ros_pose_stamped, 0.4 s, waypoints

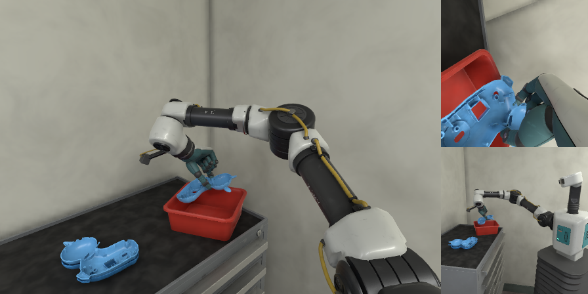R 272 -667 124, -53 8 -85, -17 -99 1, 22, tips 15 20 124, 15 71 125, 6 45 63, -10 42 56, -22 41 51. Camera 249 82 480, -1 -95 -31, -100 1 0
pose: {position: {x: 0.2719, y: -0.6672, z: 0.1235}, orientation: {x: -0.957, y: 0.082, z: 0.276, w: 0.016}}
gripper: {position: 0.0225}
thumb: {thumb_x: 0.0153, thumb_y: 0.0204, thumb_z: 0.1241}
index: {index_x: 0.0155, index_y: 0.0709, index_z: 0.1249}
middle: {middle_x: 0.0062, middle_y: 0.0447, middle_z: 0.0628}
ring: {ring_x: -0.0096, ring_y: 0.0425, ring_z: 0.0560}
little: {little_x: -0.0219, little_y: 0.0413, little_z: 0.0506}

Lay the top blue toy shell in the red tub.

pose: {position: {x: 0.2727, y: -0.6662, z: 0.0712}, orientation: {x: -0.951, y: 0.085, z: 0.297, w: 0.017}}
gripper: {position: 0.0077}
thumb: {thumb_x: 0.0162, thumb_y: 0.0330, thumb_z: 0.1217}
index: {index_x: 0.0164, index_y: 0.0585, index_z: 0.1227}
middle: {middle_x: 0.0062, middle_y: 0.0448, middle_z: 0.0627}
ring: {ring_x: -0.0097, ring_y: 0.0420, ring_z: 0.0562}
little: {little_x: -0.0216, little_y: 0.0414, little_z: 0.0505}
